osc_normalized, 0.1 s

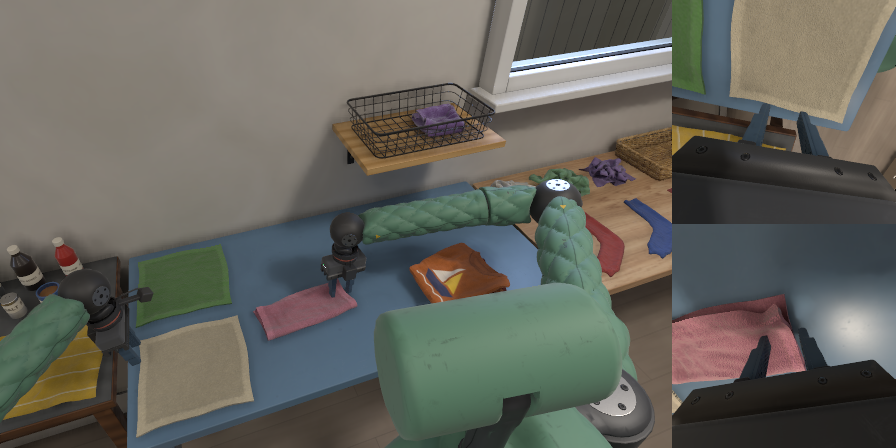R 677 -100 803, -1 10 -100, 4 -99 -10, 40. L 630 418 883, 0 -14 -99, -100 5 0, 39. Base. Camera -73 221 1714, 71 -29 -64, -39 -92 -1

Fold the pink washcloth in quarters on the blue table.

[-0.004, 0.001, -0.011, 0.000, 0.000, 0.000, 0.27, 0.000, 0.000, 0.000, 0.000, 0.000, 0.000, 0.29, 0.000, 0.000, 0.000]
